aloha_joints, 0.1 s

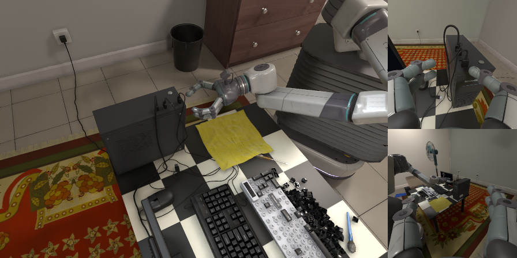R joints 74 20 -15 102 117 -86 46, 651 -38 489, -28 96 -7, 96 28 3, 126, tips 0 -75 146, 12 74 147, -12 74 147. L joints -53 41 39 135 -40 -55 -158, 437 634 280, 64 73 -24, 75 -66 -1, 59, tips 0 39 137, 12 -37 138, -12 -37 137. Torso joints 6. Camera 170 1085 839, 29 -53 -80, -84 -54 5
[-0.922, 0.721, 0.688, 2.358, -0.702, -0.951, -2.755, 0.47, 0.000, 0.039, 0.137, 0.012, -0.037, 0.138, -0.012, -0.037, 0.137, 1.290, 0.356, -0.259, 1.776, 2.046, -1.507, 0.794, 1.00, 0.000, -0.075, 0.146, 0.012, 0.074, 0.147, -0.012, 0.074, 0.147, 0.006]

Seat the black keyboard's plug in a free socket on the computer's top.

[-0.942, 0.617, 0.743, 2.322, -0.752, -0.724, -2.638, 0.29, 0.000, 0.027, 0.130, 0.012, -0.025, 0.131, -0.012, -0.025, 0.130, 1.290, 0.356, -0.258, 1.776, 2.046, -1.507, 0.794, 1.00, 0.000, -0.075, 0.146, 0.012, 0.074, 0.147, -0.012, 0.074, 0.147, 0.006]
